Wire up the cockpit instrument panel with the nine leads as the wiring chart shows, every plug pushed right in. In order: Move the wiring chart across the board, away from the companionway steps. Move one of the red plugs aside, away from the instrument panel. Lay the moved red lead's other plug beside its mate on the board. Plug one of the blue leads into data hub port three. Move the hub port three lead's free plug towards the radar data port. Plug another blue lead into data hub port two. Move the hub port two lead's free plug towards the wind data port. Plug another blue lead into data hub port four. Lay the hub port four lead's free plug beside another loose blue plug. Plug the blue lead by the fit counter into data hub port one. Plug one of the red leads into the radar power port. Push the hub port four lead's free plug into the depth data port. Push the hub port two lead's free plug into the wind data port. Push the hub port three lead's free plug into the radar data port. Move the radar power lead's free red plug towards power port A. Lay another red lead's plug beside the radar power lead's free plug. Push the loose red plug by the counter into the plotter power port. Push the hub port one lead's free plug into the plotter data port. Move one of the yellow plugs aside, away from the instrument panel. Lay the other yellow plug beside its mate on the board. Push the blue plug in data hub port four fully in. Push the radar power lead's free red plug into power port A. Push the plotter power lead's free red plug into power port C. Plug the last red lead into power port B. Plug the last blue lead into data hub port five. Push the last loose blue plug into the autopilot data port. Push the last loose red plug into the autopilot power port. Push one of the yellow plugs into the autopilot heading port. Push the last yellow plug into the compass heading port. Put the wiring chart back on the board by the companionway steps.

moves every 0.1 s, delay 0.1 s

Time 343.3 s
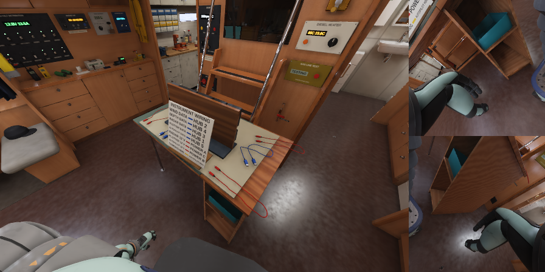C543 R590719233500600500515500599013t513522605i513557605m506537562e581614172 L429720286501600500453501412023t512478604i518443605m504443605e401614233 E518541

R501499500
hold
hold
L500498502
L500494508501500501500
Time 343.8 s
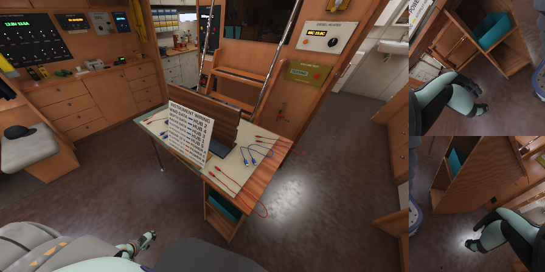C543 R590720233500600500515500599013t513522605i513557605m506537562e581614173 L429720286501600500453501412023t512478604i518443605m504443605e401614233 E518541

L499484521504501503500
L498471536507503504500
L497455549509505506500e489492501
L496439557511507508500e489491499
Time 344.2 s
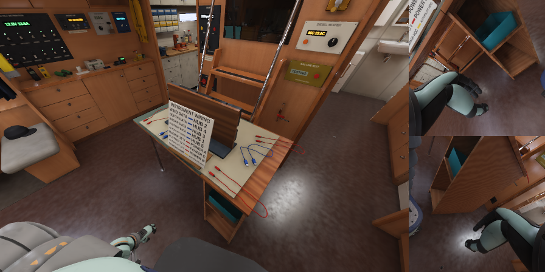C543 R590720233500600500515500599013t513522605i513557605m506537562e581614173 L428713295497600506451504413023t512478604i518443605m504443605e399612233 E518541

L497424558513511510500e488489498
L499412554514515512500e486487499
L502403545515518513500e486487499
L505401532516520515500e486486499
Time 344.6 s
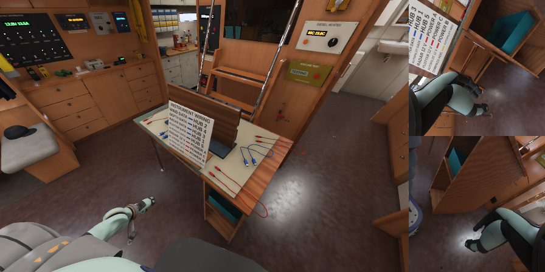C543 R590720232500600500515500599013t513522605i513557605m506537562e581614173 L427681320485596526437511423023t512478604i518443605m504443605e393607232 E518541

L509406518515522516500e488487499
L511417507514521516500e490488499
L511434499512518515500e492490499
L509452497509514512500e494493500
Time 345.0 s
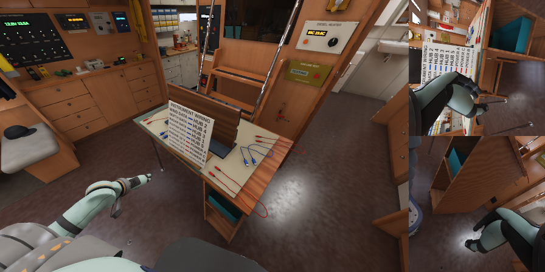C543 R590719232500600500515500599013t513522605i513557605m506537562e581614172 L429644329477584549416508446023t512478604i518443605m504443605e387601232 E518541

L506472497505509507500e497496500
L503489499502504503500
hold
hold
